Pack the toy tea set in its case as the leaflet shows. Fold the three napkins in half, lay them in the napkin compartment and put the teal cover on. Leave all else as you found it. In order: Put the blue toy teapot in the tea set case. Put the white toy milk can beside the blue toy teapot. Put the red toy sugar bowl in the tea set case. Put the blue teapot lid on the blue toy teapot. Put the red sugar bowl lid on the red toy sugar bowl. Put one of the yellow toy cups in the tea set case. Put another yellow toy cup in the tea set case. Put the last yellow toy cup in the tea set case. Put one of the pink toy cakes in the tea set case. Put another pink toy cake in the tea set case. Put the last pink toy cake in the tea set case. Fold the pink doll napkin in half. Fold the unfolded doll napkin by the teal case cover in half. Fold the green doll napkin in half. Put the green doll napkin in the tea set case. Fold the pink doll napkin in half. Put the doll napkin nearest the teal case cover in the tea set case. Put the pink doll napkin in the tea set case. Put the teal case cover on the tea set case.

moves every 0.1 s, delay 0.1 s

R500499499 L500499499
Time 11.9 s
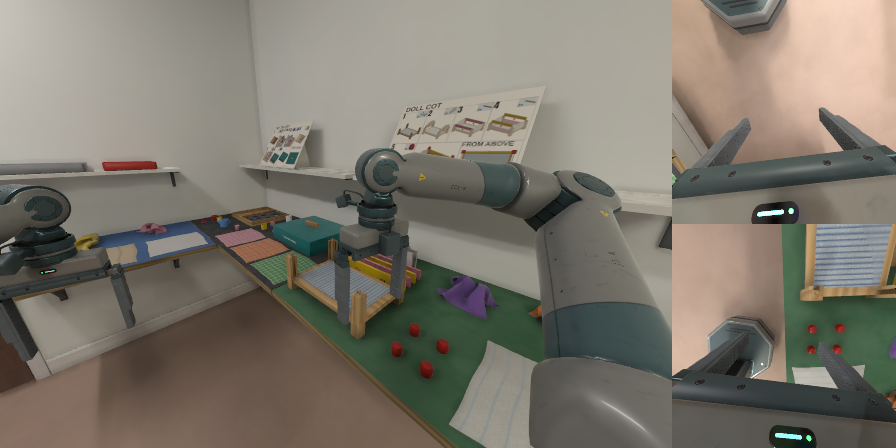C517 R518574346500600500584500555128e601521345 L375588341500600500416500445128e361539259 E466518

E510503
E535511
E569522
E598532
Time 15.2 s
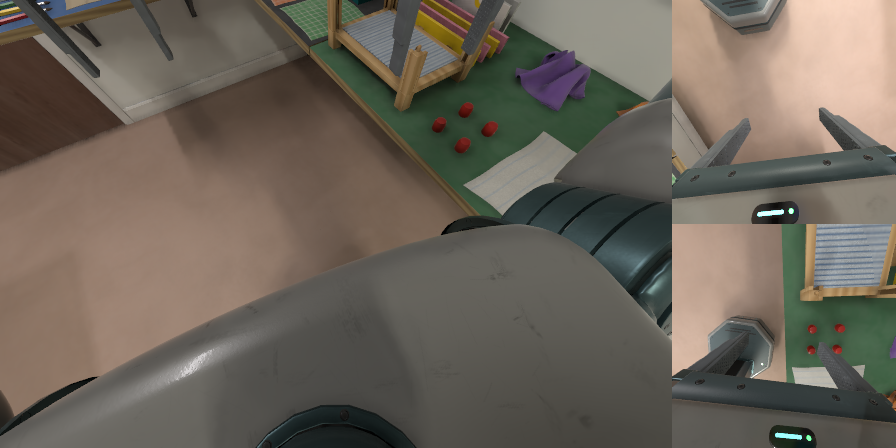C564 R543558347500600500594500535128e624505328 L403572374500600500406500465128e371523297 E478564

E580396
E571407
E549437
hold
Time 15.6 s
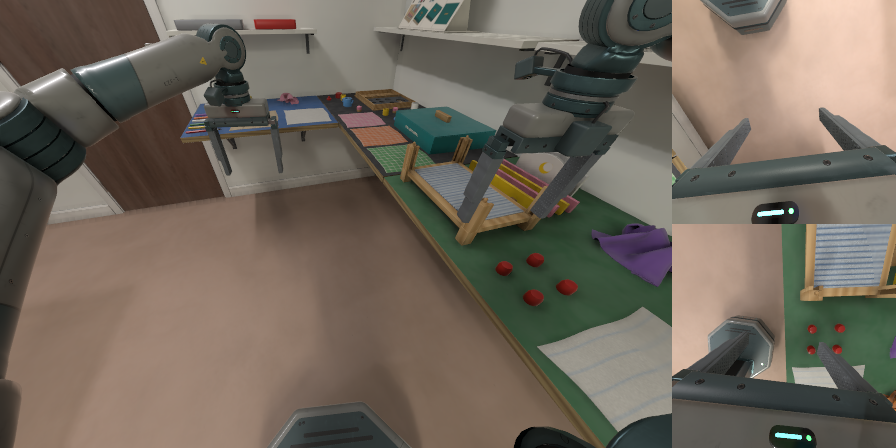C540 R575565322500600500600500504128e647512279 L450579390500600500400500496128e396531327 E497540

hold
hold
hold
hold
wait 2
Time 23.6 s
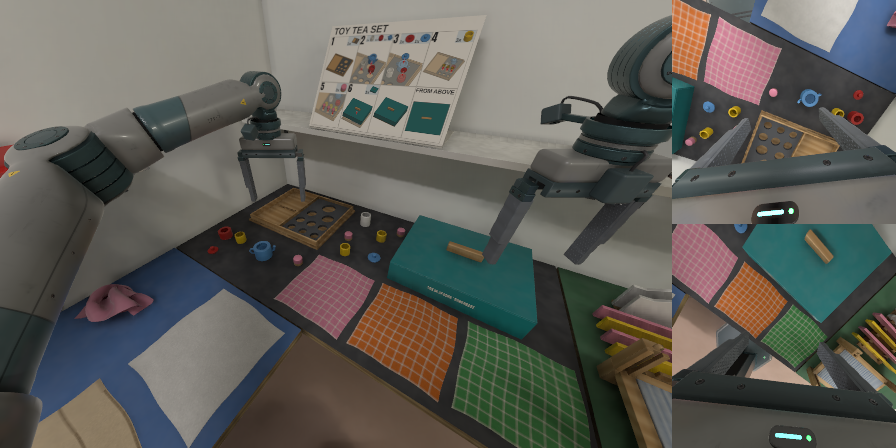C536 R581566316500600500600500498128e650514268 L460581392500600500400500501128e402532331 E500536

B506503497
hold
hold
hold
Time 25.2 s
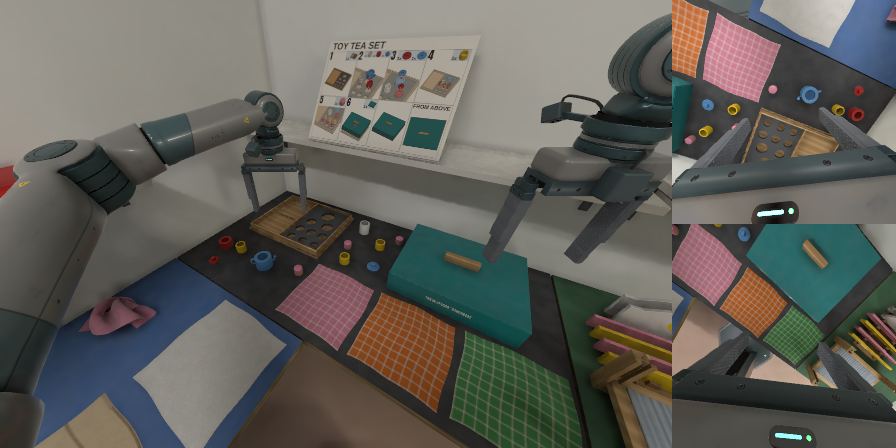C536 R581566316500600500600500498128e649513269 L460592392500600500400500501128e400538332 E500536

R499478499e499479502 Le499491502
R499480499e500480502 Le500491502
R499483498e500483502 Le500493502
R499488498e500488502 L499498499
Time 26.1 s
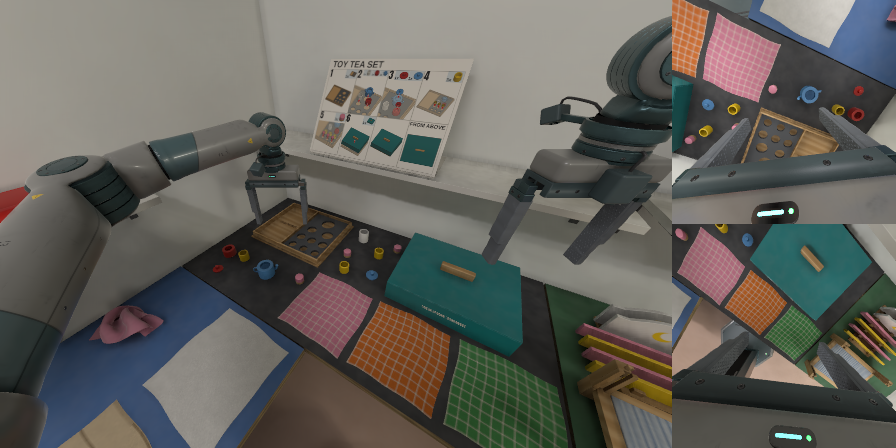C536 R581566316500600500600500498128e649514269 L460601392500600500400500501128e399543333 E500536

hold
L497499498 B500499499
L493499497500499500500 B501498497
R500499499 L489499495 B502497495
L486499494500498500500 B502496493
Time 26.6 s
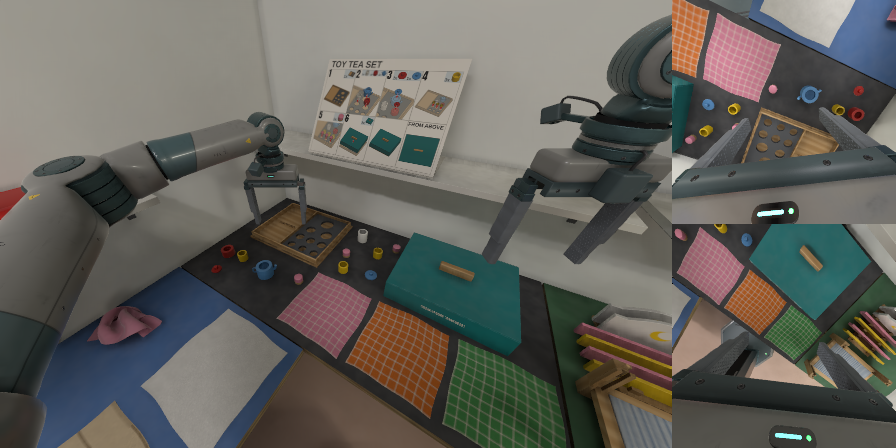C536 R581566316500600500600500498128e650514269 L458601391500600500400500501128e397543332 E500536

L481499493500498500500 B502495491
L477499491500497500500 B503494490
L474499489500497500500 B504492488
L470499488500497500500 B504491486
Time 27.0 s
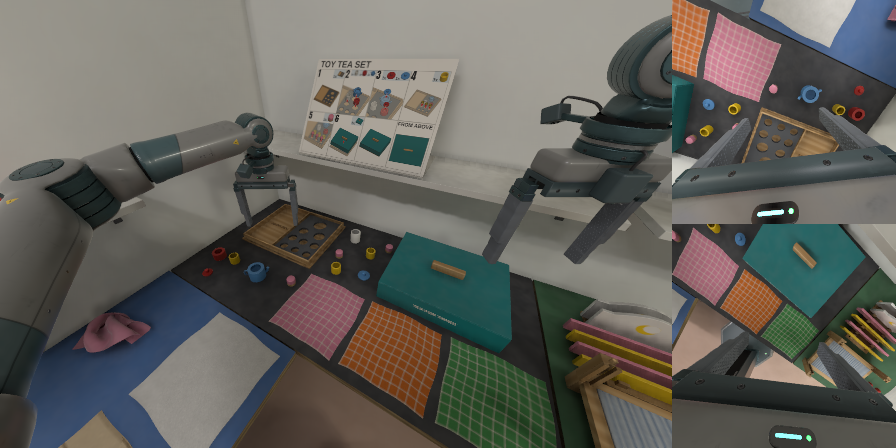C536 R581566316500600500600500498128e649514269 L451601389500600500400500498128e392543329 E500536

L467499487500497500500 B505491484
L464499485500496500500 B505490483
L461499483500496500500 B505489482
L459499481499495500500 B506488481
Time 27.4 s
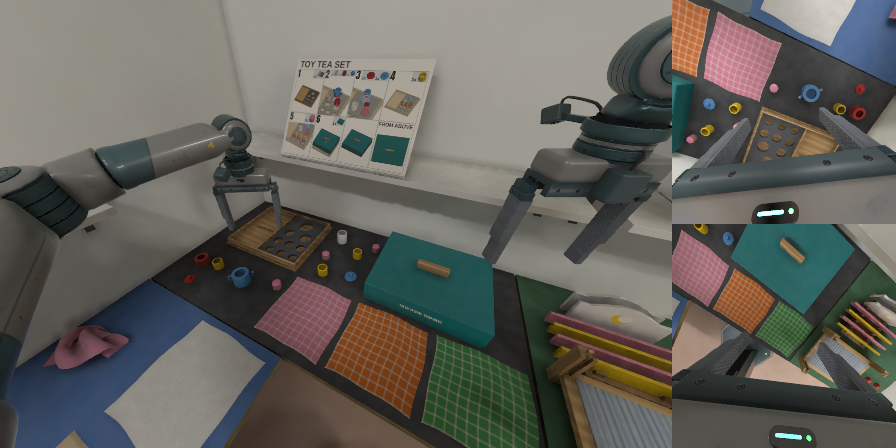C536 R581566316500600500600500498128e649514270 L439601385500600500400500494128e381544323 E500536

L457498479499495500500 B506487479
L455499478499495500500 B506487478
L454499476500495500500 B507486478
L452499475500494500500e467500468 B507486477
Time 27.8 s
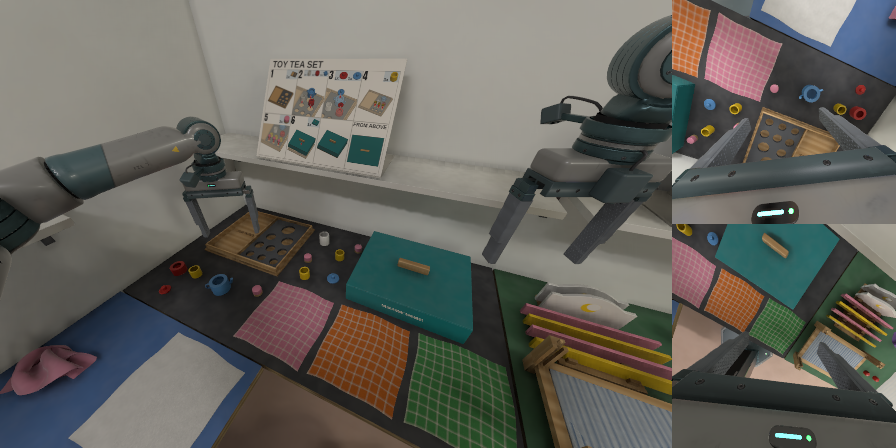C536 R581566316500600500600500498128e648514270 L424601378500600500401500488128e368545314 E500536

L452500474500494500500 B507486476
L452499472500494500500 B507485476
L452498471500494500500 B507485476
L452499471499494500500 B507485476
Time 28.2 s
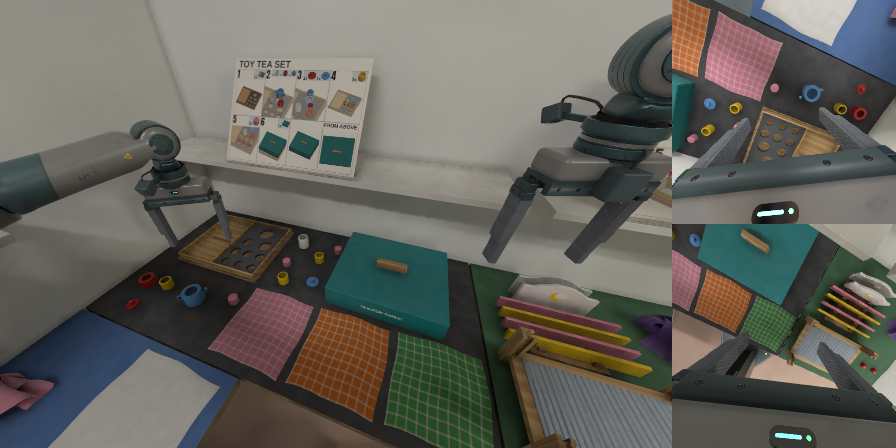C536 R581566316500600500600500498128e649514270 L406600369500600501402500480128e355545301 E500536

L453499470499495500500 B507485476
L453499469499495500500 B507485476
L456499468500495501500 B506486477
L457499468500494501500 B506487477
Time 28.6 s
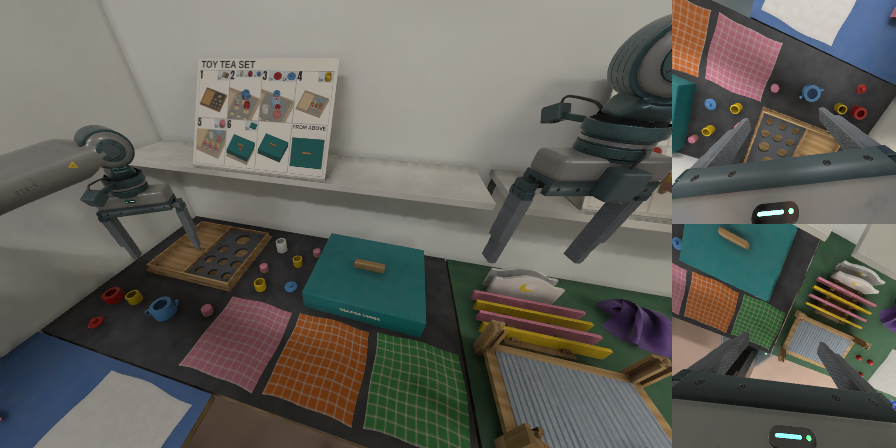C536 R581566317500600500600500498128e649514270 L389600359500600500404501474128e345547287 E500536

L459499468500494500500 B506487478
L461499470499495500500 B506487479
L463499471499495500500 B506487480
L466499472500495500500 B506488481
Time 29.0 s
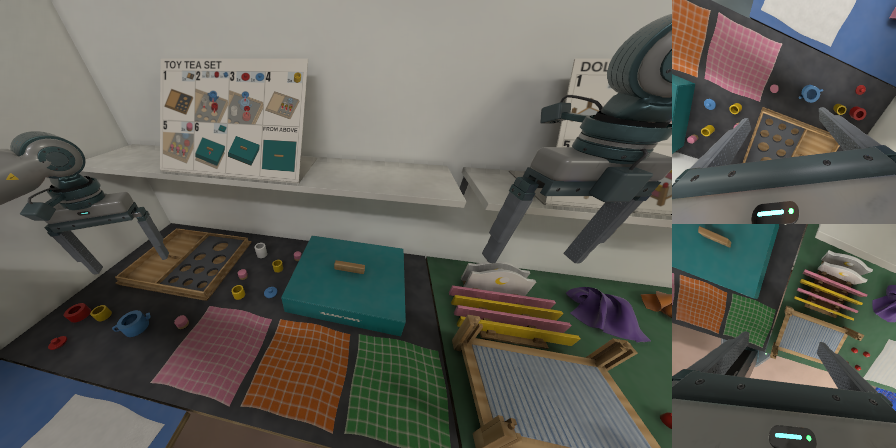C536 R581566317500600500600500498128e649514270 L374600348500600500406500467128e338549272 E500536

L469499473500495500500 B506489482
L471499474500496500500 B505490484
L474499476500497501500 B504491485
L477499478500497501500 B503492487
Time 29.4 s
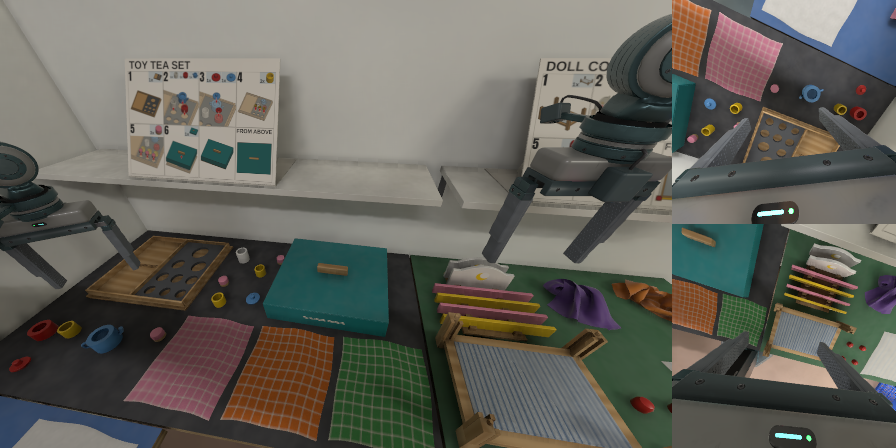C536 R581566317500600500600500498128e649514270 L362600339500600500408501462128e334551261 E500536

L481499481 B503494489
L483499483499498500500 B503495491
L486500486499498500500 B503495492
L490500490500498500500 B502496494
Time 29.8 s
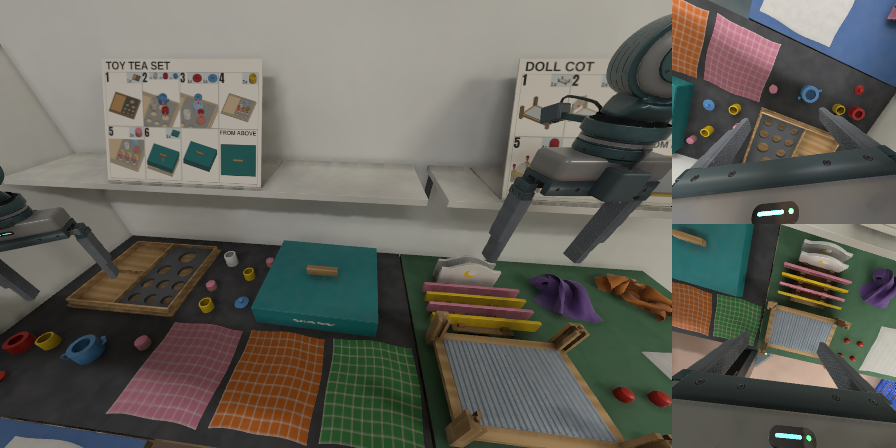C536 R581566317500600500600500498128e649514270 L355600333500600500409500459128e333552253 E500536

L494499493 B501498496
L496498495
hold
hold
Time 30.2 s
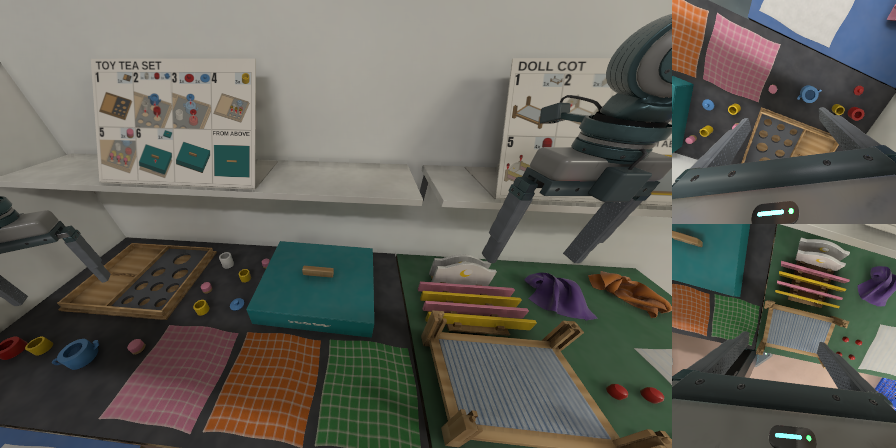C536 R581566317500600500600500498128e650514270 L353600331500600500409500458128e332553250 E500536

L501499499
hold
hold
hold
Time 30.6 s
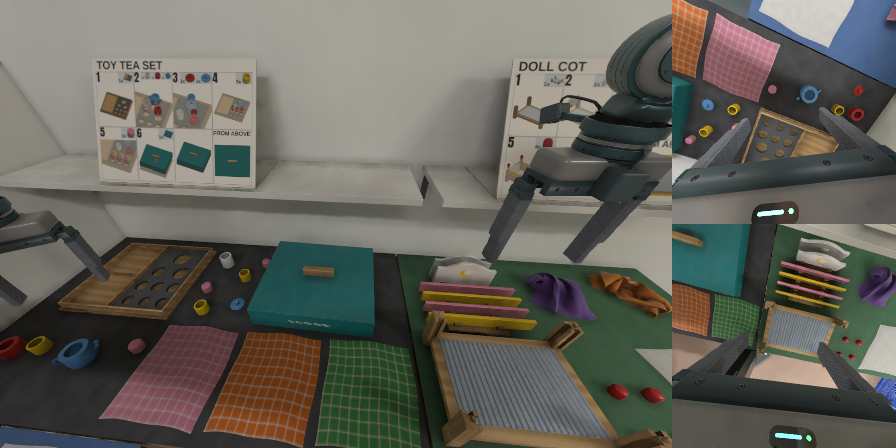C536 R581566317500600500600500498128e650514270 L353600331500600500409500458128e333553250 E500536

hold
E510501
E535505
E568511
E598516
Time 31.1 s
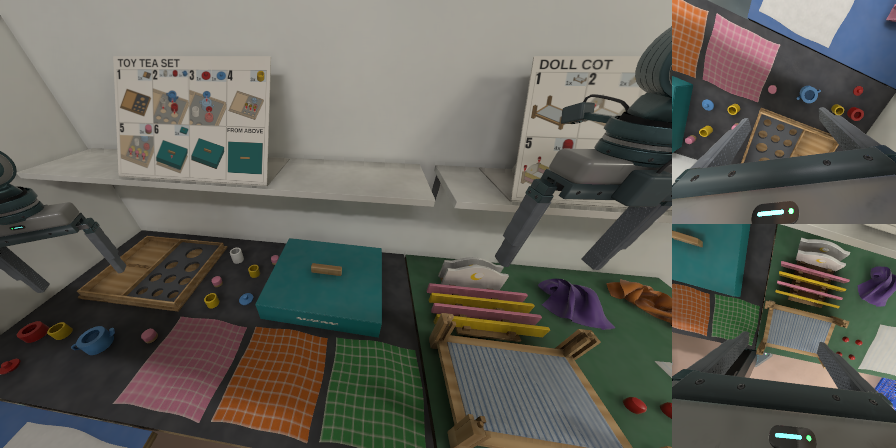C536 R587566310500600500600500491128e653513258 L361600342500600500406500465128e335553263 E505537

E613518
E609517
E585513
E551508
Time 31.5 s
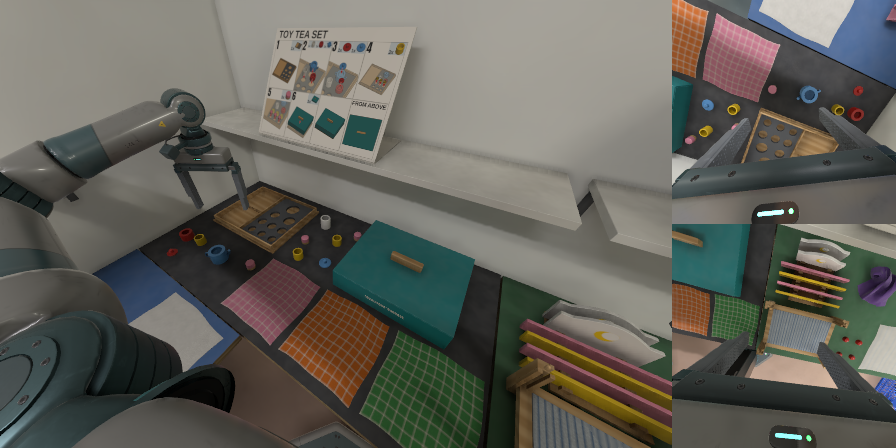C541 R615564258500600500583500444128e647512181 L432599395500600500401500514128e371551338 E533541

hold
hold
hold
hold
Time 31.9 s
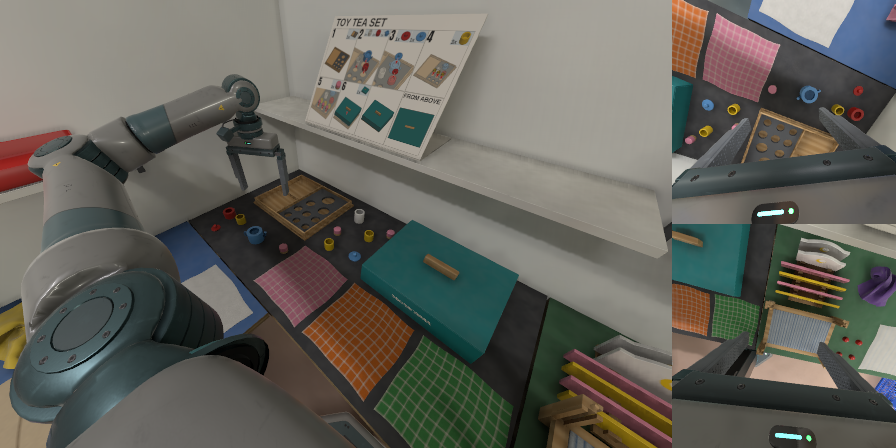C541 R617564249500600500578500437128e643511169 L446598400500600500403500523128e381551349 E538542

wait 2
L499500499501496499500
L498502499501492499497
L496505499502487498500
L494507499503483497500
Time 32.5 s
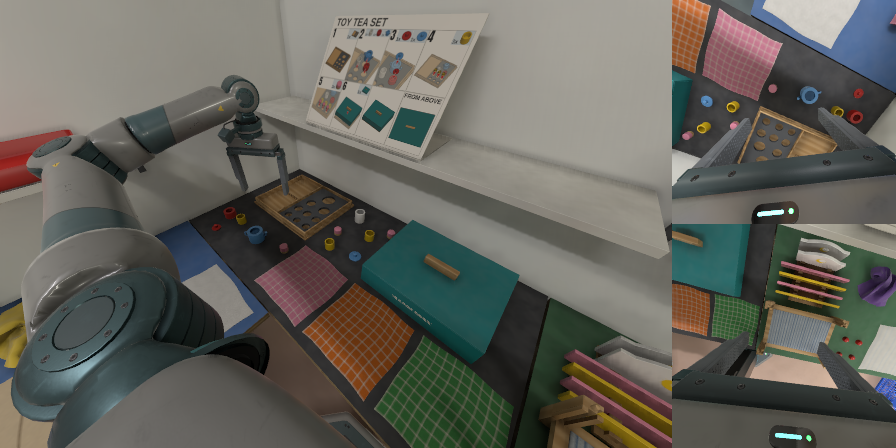C542 R617564249500600500578500437128e643511169 L446599400501600501401501517125e380551348 E538542

L493508499503481497500
L493508499503480496496
L494508499503480496500
L493508499503479496500
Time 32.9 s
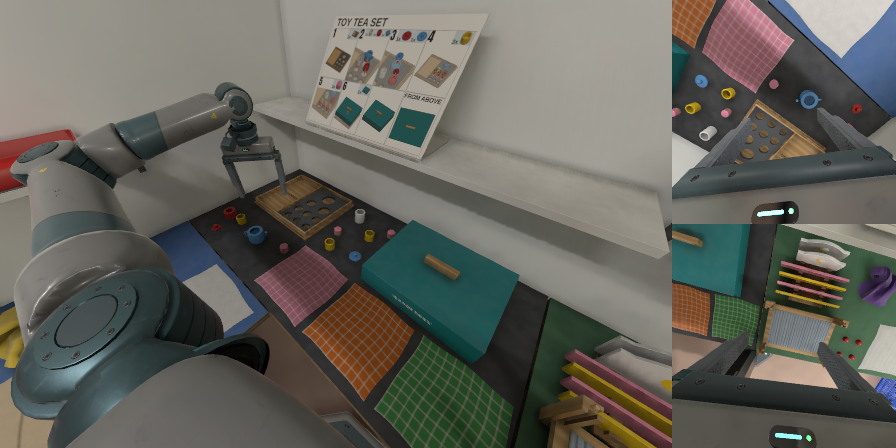C542 R617564249500600500578500437128e643511169 L443602400504600505400505493121e376552344 E538542

L494508499503480496500
L494508499503480495496
L494508499502480495500
L493508499502480495500
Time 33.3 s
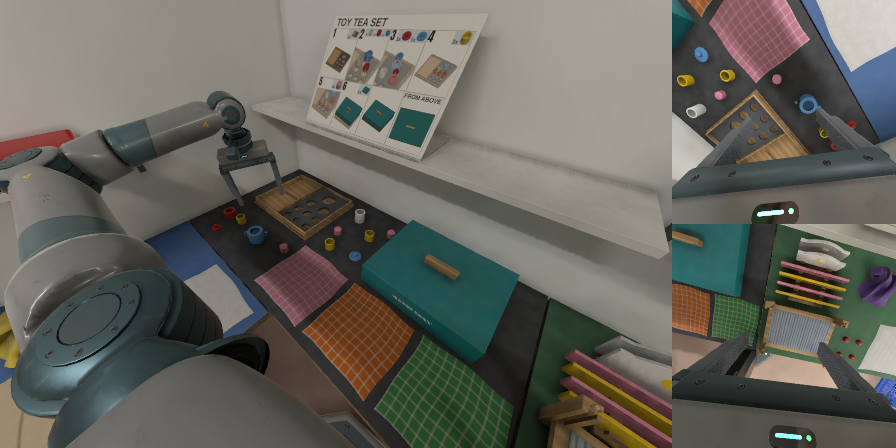C542 R617564249500600500578500437128e643511169 L441606400508599510406511468117e372553340 E538542

L494508499502480495500
L494508499502480494496
L494508499502480494500
L493509499501480494500
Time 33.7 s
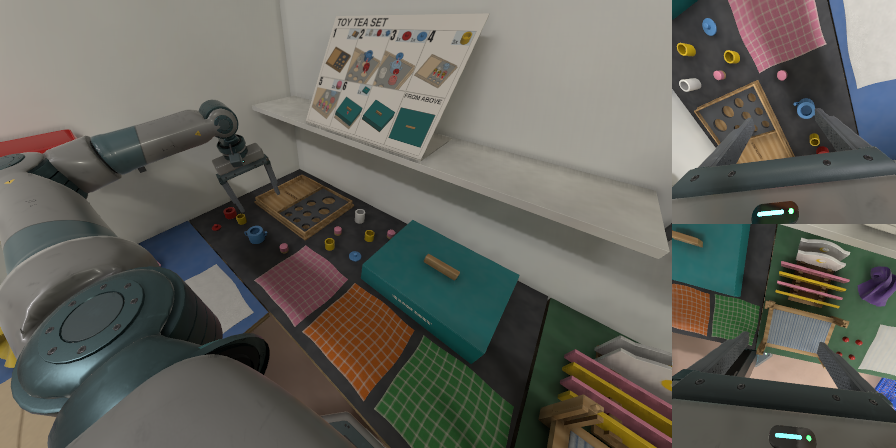C541 R617564249500600500578500437128e643511169 L439609400511598515418517446113e369553335 E538542

L493509499501480494500
Re500500502 L494508499501480494496e492505488
L494508499501481493500
L494508499501481493500
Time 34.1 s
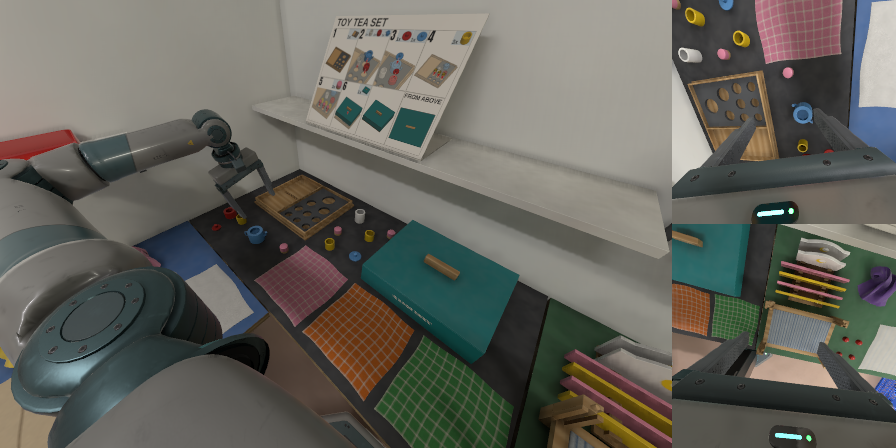C541 R617564249500600500578500437128e643511169 L437613400514597519436524427109e365553330 E538542

L493508499501481493500
L494508499500480493495
L494508499500480492500
L494508499500481492500
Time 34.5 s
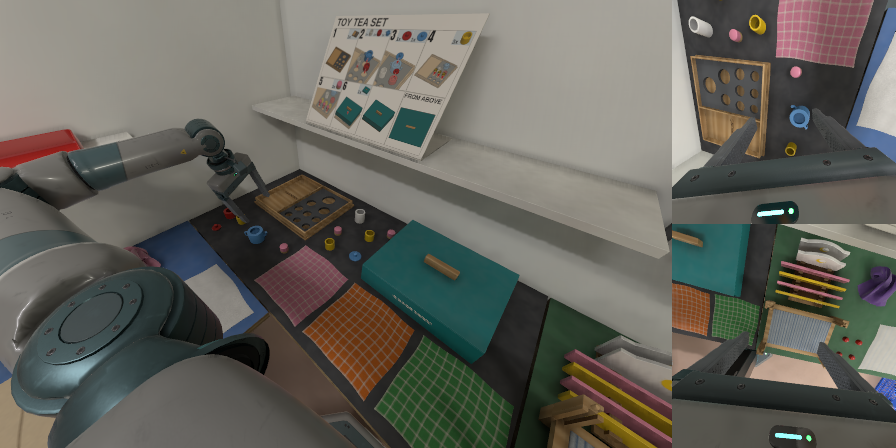C541 R617564249500600500578500437128e643511169 L434616401518596523458529414104e362555326 E538542

L494508499500481492500
L493508499500481492496
L494508499500481491500
L493508499500481491500e494505486
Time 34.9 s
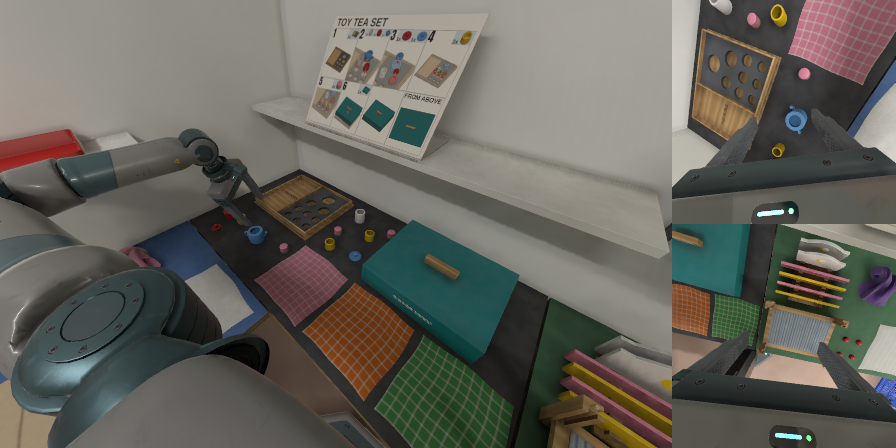C541 R617564249500600500578500437128e643511169 L432620401522593528486531406100e359555320 E538542

L494508499499482491500
L494508499499482491496
L494508499499482491500
L494508499499481490500
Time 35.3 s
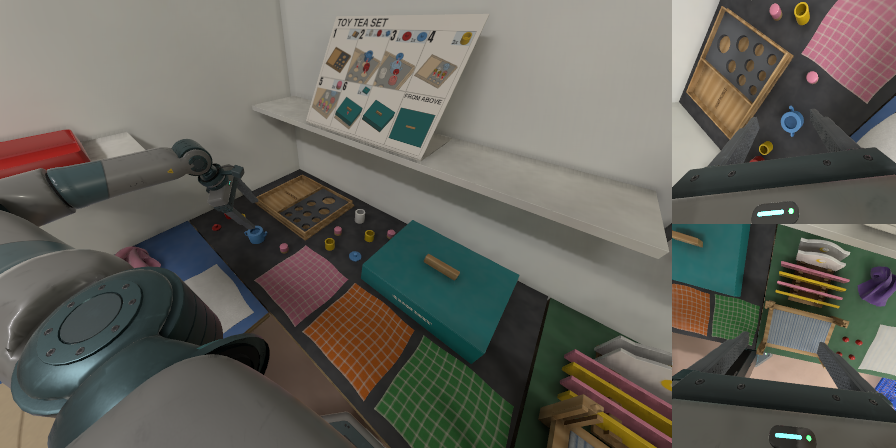C541 R617564249500600500578500437128e643511169 L430623401525592532509530405096e357556316 E538542

L493508499498481490500
L493508499498482490496
L494508499498482490500e496506489
L494508499499482490500e496508488
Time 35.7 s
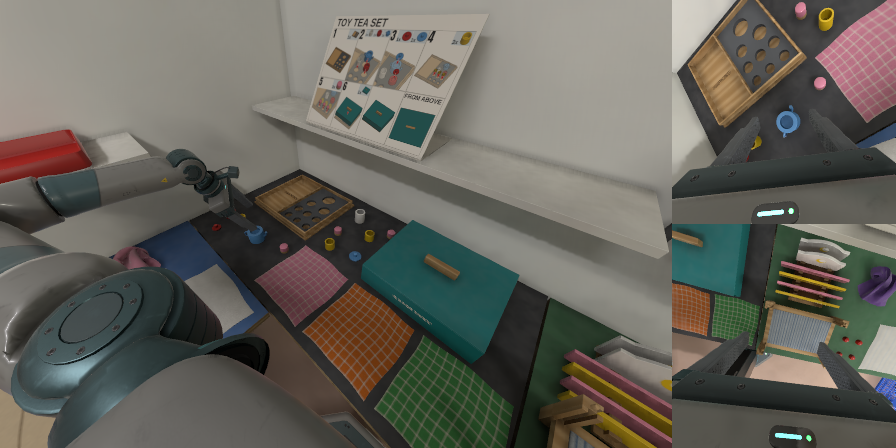C541 R617564249500600500578500437128e643512169 L428626401528589536534525409092e355557312 E538542

L494508499498482489500
L494508499498483489496
L493508499498483489500
L494508499498483489500
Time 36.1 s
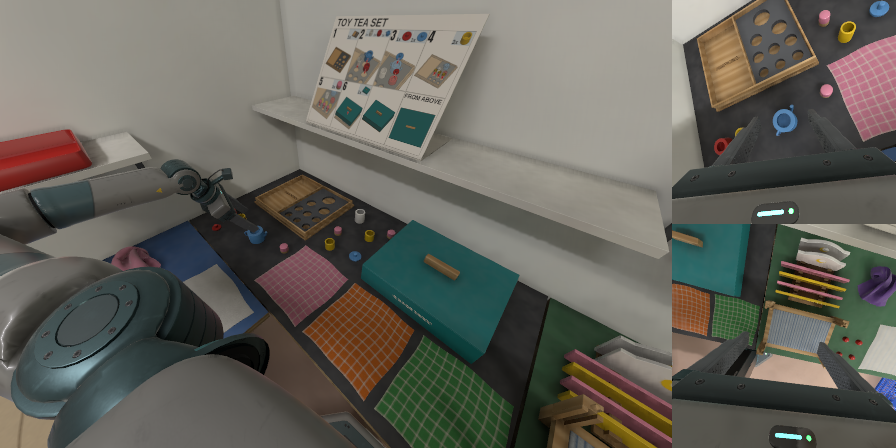C541 R617564249500600500578500437128e643511169 L425630401531586540556517419088e354559308 E538542

L494508499497483489500
L494508499497483489497
L494507499498486490500e498507491
L496505499498489492500e498507492
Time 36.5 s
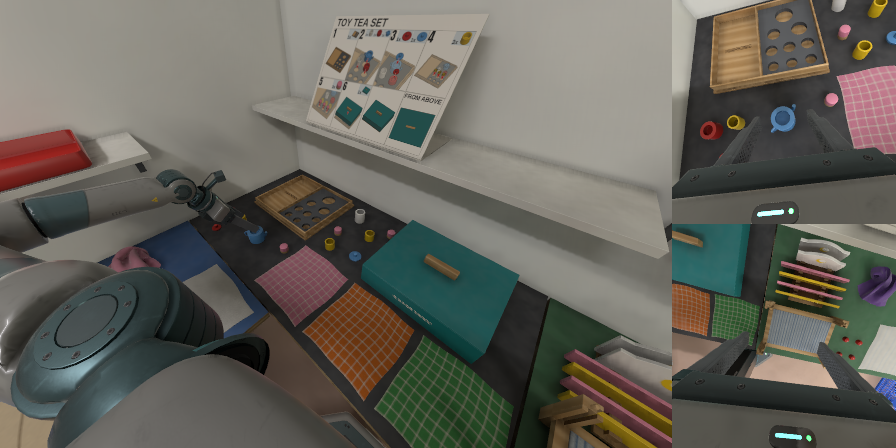C541 R617564249500600500578500437128e643511169 L423633401534583544574505433085e353560304 E538542

hold
hold
hold
hold
hold
